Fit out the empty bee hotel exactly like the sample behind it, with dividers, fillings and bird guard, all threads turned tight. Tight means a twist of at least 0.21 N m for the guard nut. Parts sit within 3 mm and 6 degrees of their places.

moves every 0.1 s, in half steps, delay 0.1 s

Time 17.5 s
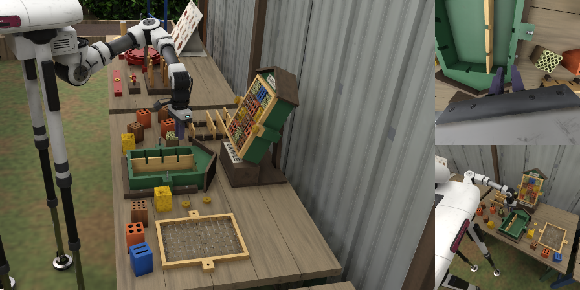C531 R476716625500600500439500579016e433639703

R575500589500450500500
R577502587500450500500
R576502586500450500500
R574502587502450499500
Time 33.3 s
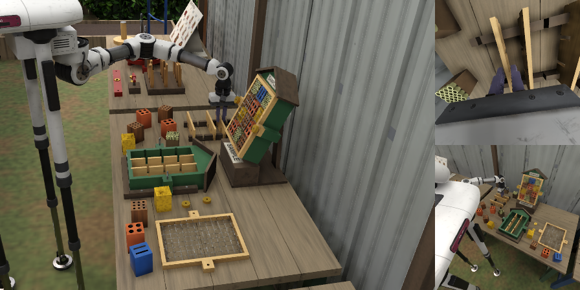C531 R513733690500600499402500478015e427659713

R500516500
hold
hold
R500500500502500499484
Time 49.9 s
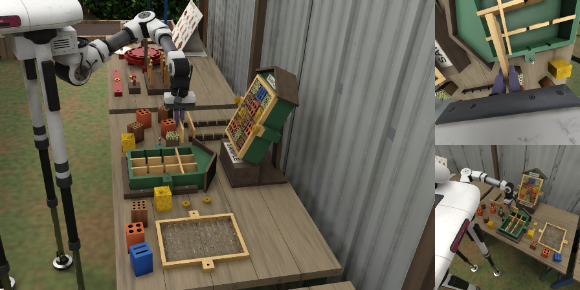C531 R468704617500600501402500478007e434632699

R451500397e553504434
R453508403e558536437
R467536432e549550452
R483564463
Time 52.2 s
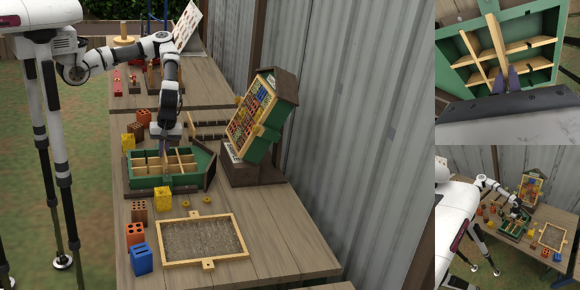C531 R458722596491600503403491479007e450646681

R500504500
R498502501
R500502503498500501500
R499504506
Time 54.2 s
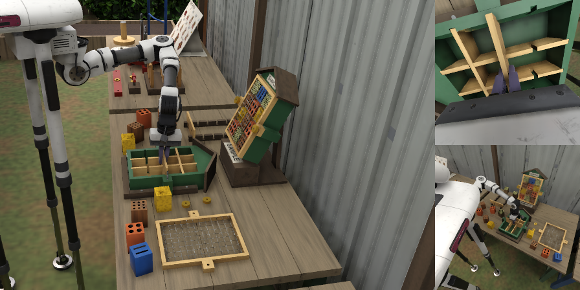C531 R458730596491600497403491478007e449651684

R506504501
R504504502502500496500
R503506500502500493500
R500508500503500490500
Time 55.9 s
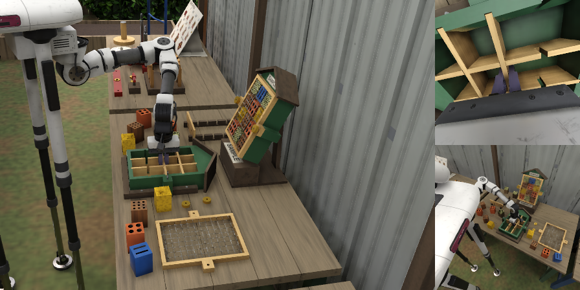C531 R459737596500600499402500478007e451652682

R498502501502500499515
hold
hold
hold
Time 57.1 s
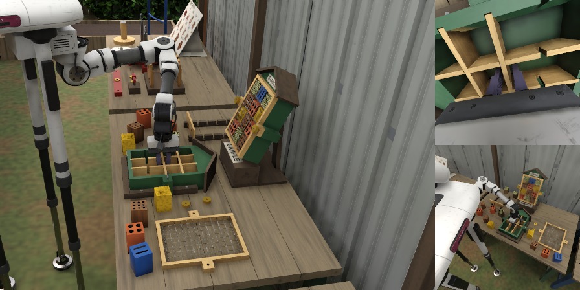C531 R459735596500600500402500478022e451651682

R504422512498500501493
R512422543
R521434576
R529454600
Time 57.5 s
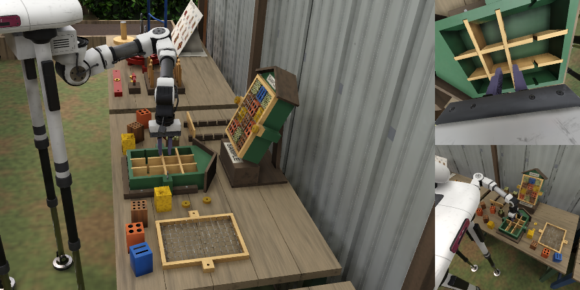C531 R460721602500600499402500478022e447644687

R530472607
R529486613
R532494613
R533498615
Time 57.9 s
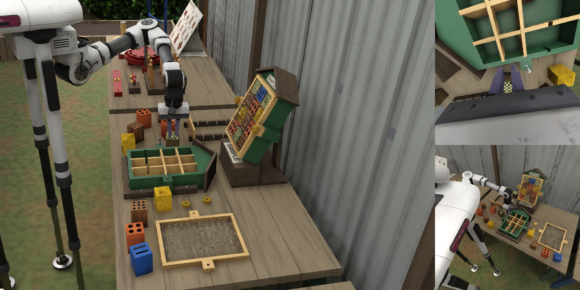C531 R466715624500600499402500478015e433640704

R532500613
R532500613502498499500
R532502613
R530502615
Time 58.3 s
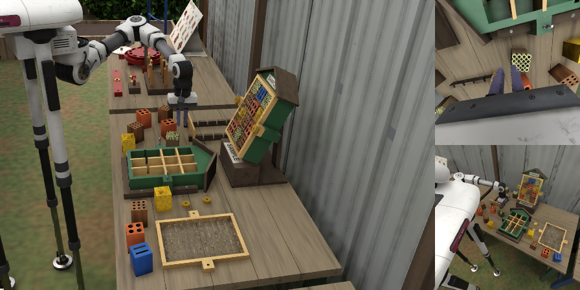C531 R473715647500600499403500478015e419641716

R529502613
R528504606
R526506593
R519506566
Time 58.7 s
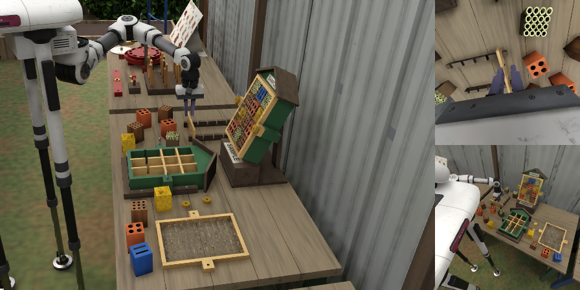C531 R480716672500600499403500478015e407643724

R511506542
R505504521
R504502509
hold
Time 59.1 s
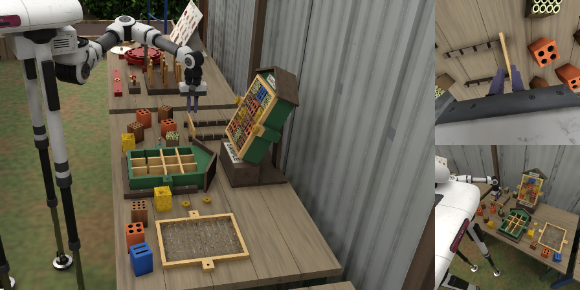C531 R481716678500600499403500478015e405644725

R500500500
hold
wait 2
R498512507
R496528515
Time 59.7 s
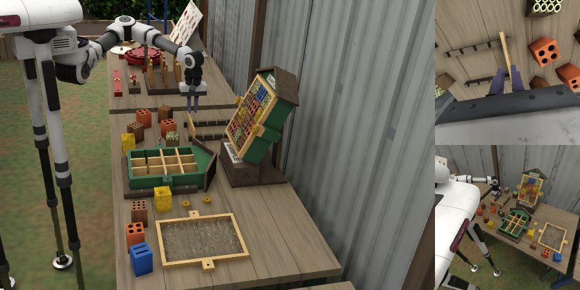C531 R481717678500600500403500478015e405644725

R492554523501502502500
R492570523
R495574516e496544508
R498566507
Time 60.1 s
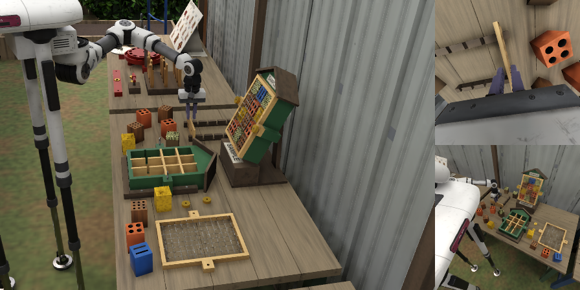C531 R480728682499600500402500478015e404649726

R498550501
R500534500
hold
R500506500
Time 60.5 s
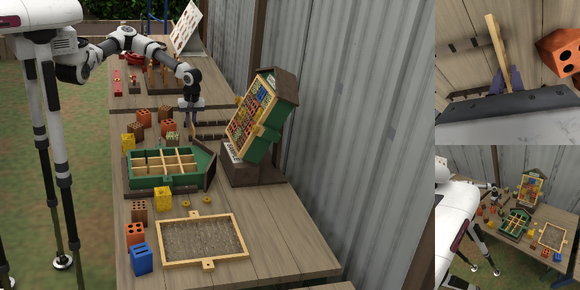C531 R480737683499600500402500478015e405655726

hold
R500500500500500500485
hold
hold
hold
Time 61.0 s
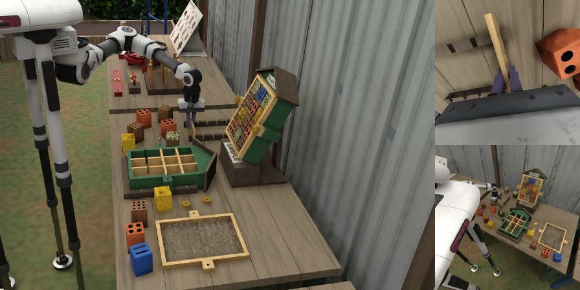C531 R480738683500600500402500478008e405656726

hold
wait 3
R500486500
R499468498
R498440497
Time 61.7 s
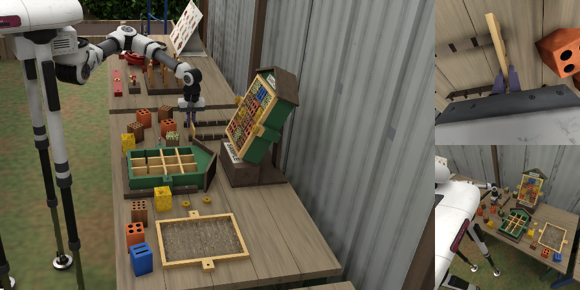C531 R480736683500600500402500478007e405655726

R497422492
R491408474
R484408455
R474422432
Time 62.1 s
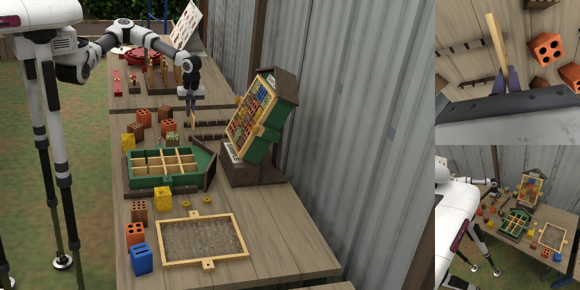C531 R478720679500600500402500478007e403647726

R466440413
R462460401
R461474397
R459486394
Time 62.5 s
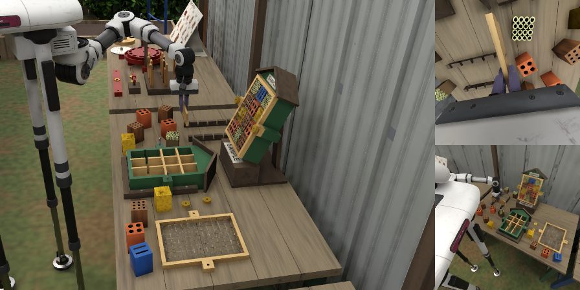C531 R470708659500600501402500478007e407638722

R459494394
R457498395
R457500395
R459500394
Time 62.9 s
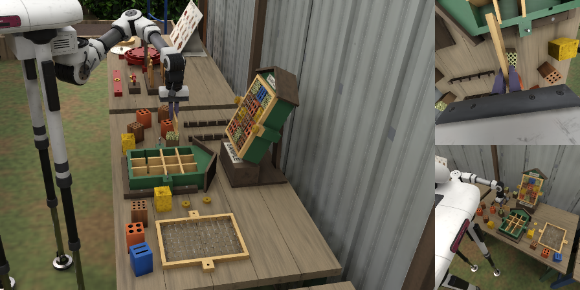C531 R462707637500600501402500478007e418634714

R458500392
R458502392
R459504394
R459510394
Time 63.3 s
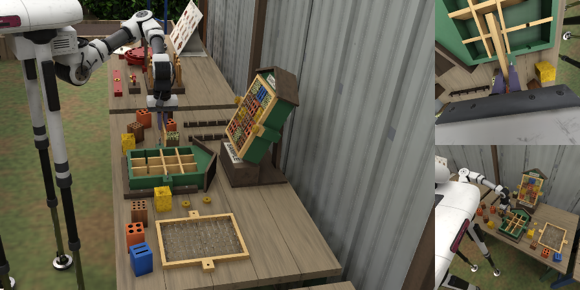C531 R454708618500600501402500478007e429632705

R458516396
R462524409
R469532424
R480534453
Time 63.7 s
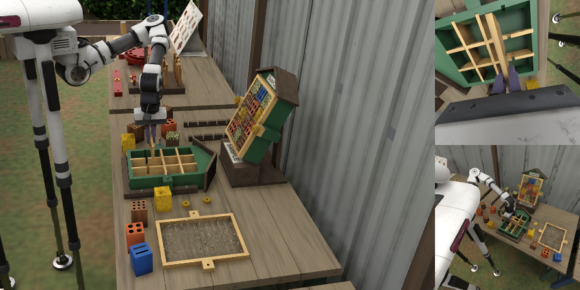C531 R445713596500600501402500478007e445632683

R489530476500500500500
R498518491
R500508497
hold
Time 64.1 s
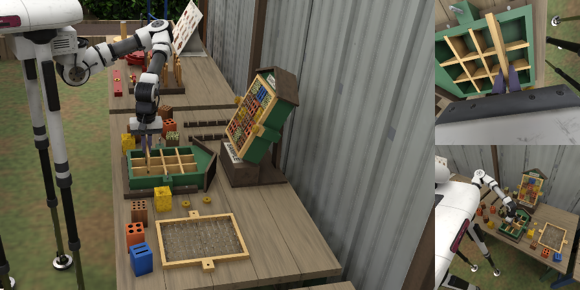C531 R444717593500600501402500478007e448634679

hold
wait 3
R498510501502500506500
R497520500501500512500
R497522500502500513500
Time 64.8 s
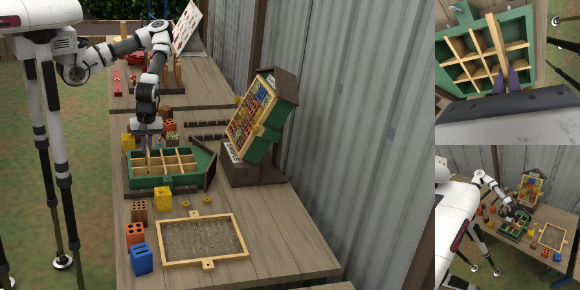C531 R444718593498600501402499478007e448635679

R497516500504500512500
R498510501503500508500
R499508498
R502506496
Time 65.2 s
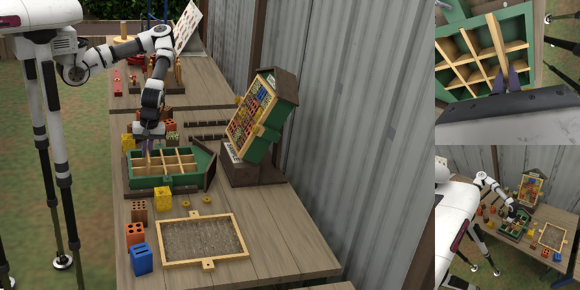C531 R444721593490599503403491478007e450639678

R502504493
R501506494
R500504497
R500504500
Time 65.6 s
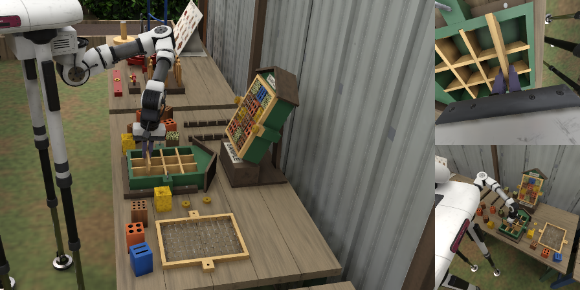C531 R444722592490599504403491478007e450639677

R500504503
R498502504497500500500
R499502506
R501506502497500500500
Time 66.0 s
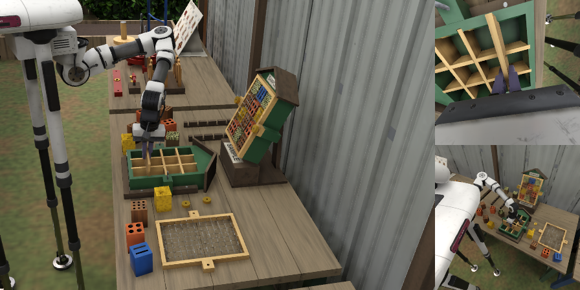C531 R444723593490600502403491478007e450640678

R500512500496500498500
hold
R500504500497500500500
R500500500
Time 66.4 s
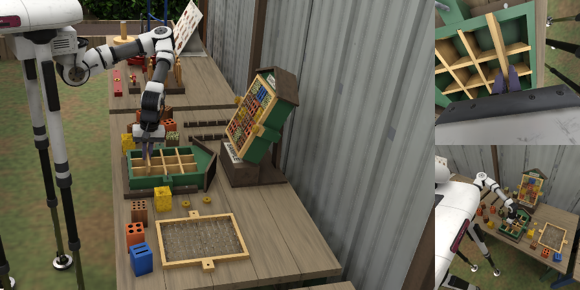C531 R444724593491600500403491478007e450641679

hold
R498502501500500500500
R498508501497500500500
R500516503
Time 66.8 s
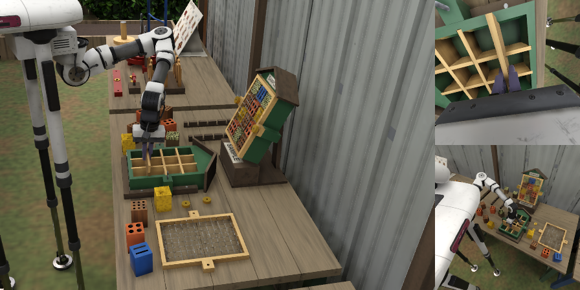C531 R444725593491600500403491478007e450641679

R500520503
R500520503
R500518503
R500514503
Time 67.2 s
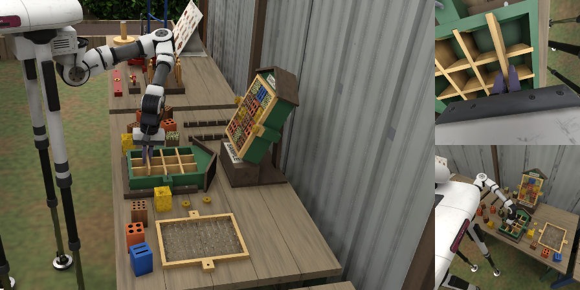C531 R444728593491600498403491479007e450643680

R502510503
R505506504
R507504502
R506504501
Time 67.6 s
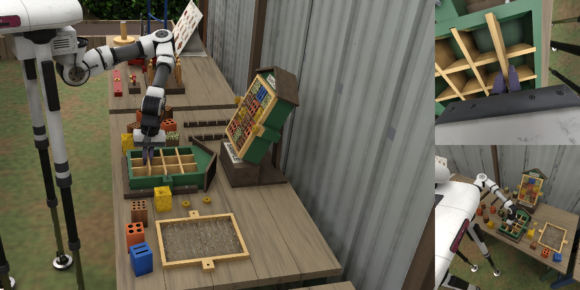C531 R444730593491600498403491478007e450644680

R504504502501500494500
R503508500501500492500
R500508500503500490500
R500506500503500490500
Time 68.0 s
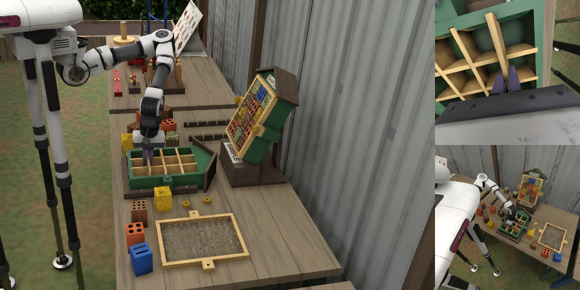C531 R444731593494600499403494478007e450644679

hold
hold
hold
R498512501500500497500
R498522501
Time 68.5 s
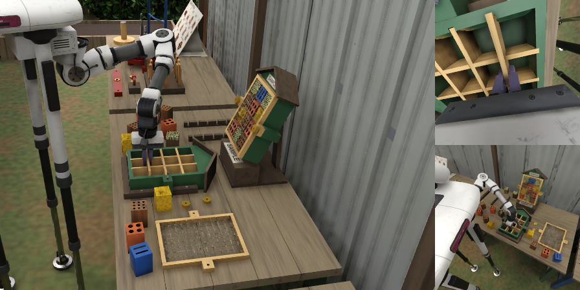C531 R444732593498600500402498478007e451643678

R498526501500500497500
R500522500
R500516500
R500510500
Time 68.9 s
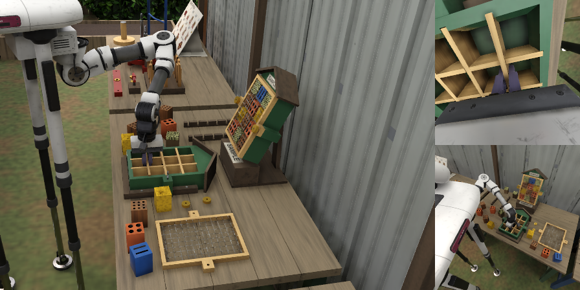C531 R444736593500600500402500478007e452645676

hold
hold
R500502500500500500515
hold
hold
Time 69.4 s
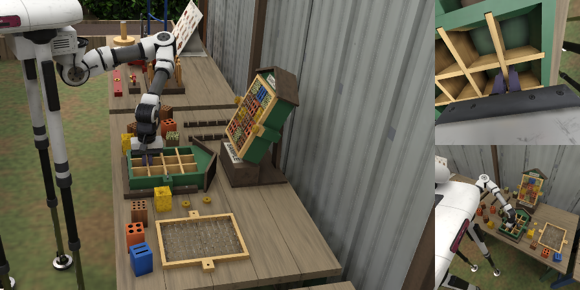C531 R444737593500600500402500478008e452645676

R500502500
hold
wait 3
R500486500
R500468500
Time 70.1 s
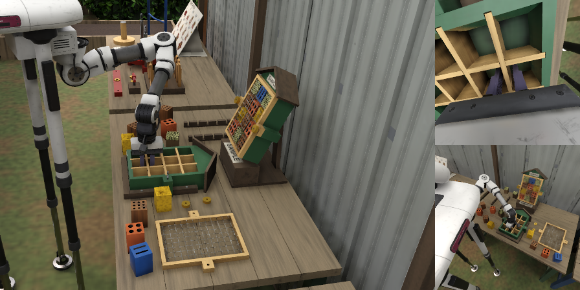C531 R444737593500600500402500478022e452645676

R500444503
R500428510500502500540
R501424539500506500540
R503436572500512500540
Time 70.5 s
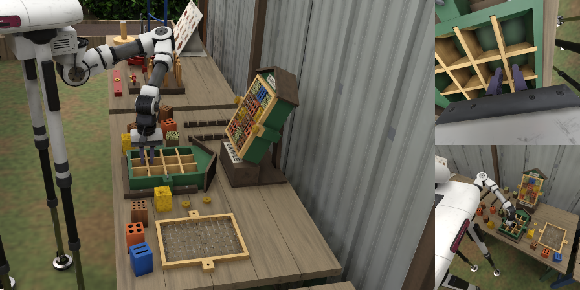C531 R444727594500600500402500479022e450639679

R505456598500516500536
R505472608500518500500
R506486612500518500500
R506492612500518500500
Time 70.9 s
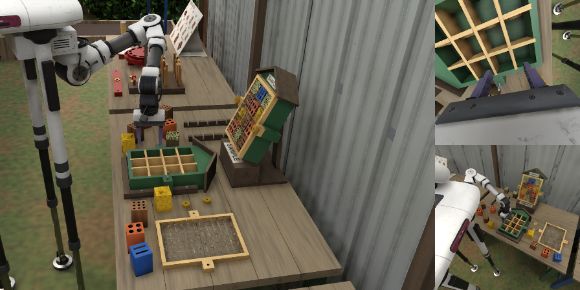C531 R445717614500600500400500490066e431633703

R506498612501518502500
R504500614503518500500
R504500614502518499500
R504500614502518499500
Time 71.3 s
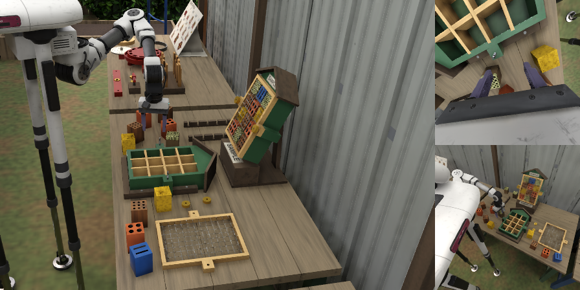C531 R446716635500600500400500502066e415634716

R506500612500518500500
R506500612500518500500
R504500614500518500500
R504500614503520500500
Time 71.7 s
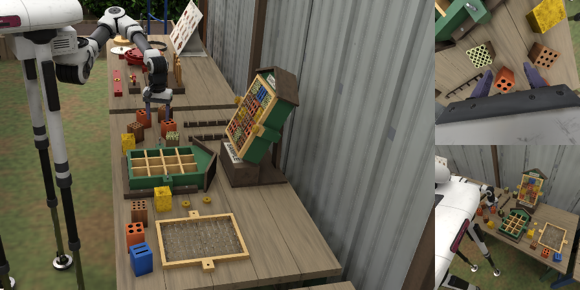C531 R447716658500600499401500514066e392636727

R504500614503520500500
R504502614502518499500
R504504614500518500500
R505506611500518500500
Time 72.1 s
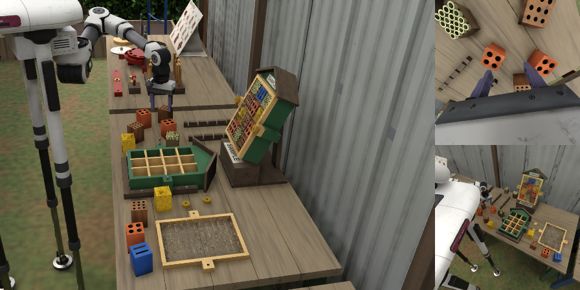C531 R448716681500600500404500527066e374639730

R505510601501516502500
R503512588503514500500
R502514563502510499500
R503514538
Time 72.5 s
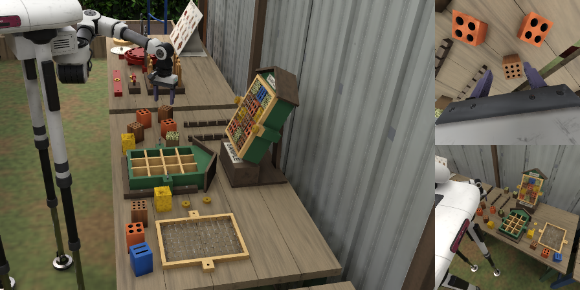C531 R449718704500600500408500539066e364643731

R502512516
R502506506
hold
R500500500
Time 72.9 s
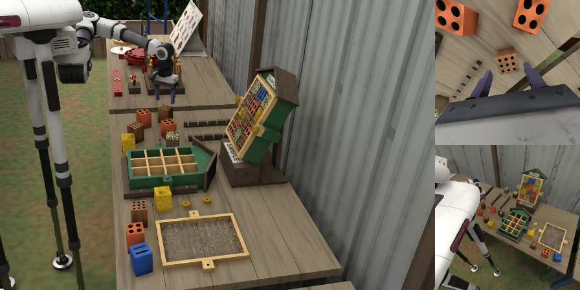C531 R449720707500600500408500540066e364644732

hold
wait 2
R500512500
R500526500
R500538500500502500500
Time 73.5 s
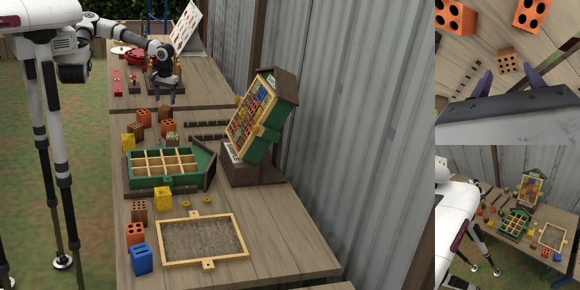C531 R449722707500600500408500540066e364645732

R500542500
R500538500
R500528500
R500514500
